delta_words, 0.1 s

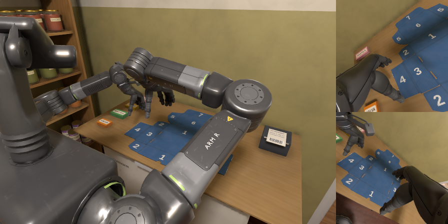R -42 344 639, 0 100 0, 49 0 87, 96, tips 15 -12 123, 21 106 124, 4 106 125, -13 107 122, -28 104 102. L -157 483 871, 0 98 -20, -51 -17 -84, 96, tips 15 12 123, 21 -106 124, 4 -106 125, -13 -107 122, -28 -104 102. Base. Camera 1469, 0 49 87, 100 -1 0

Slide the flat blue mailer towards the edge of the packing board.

R right 0 L right 9 up 2 away 6 tipaway 3 tipleft 2 B500500500
